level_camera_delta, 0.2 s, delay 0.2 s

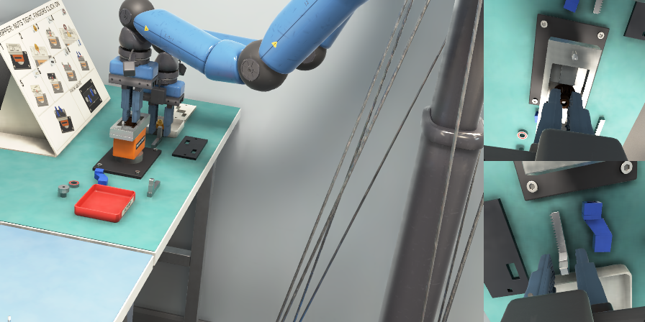R -124 650 1659, 0 100 0, -98 0 18, 26. L -178 569 1516, 0 100 0, 98 0 -18, 11. Base. Camera 1541, 5 39 92, 99 -12 0

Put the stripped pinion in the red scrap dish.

R499478519 L499456489500500500489 B500500500
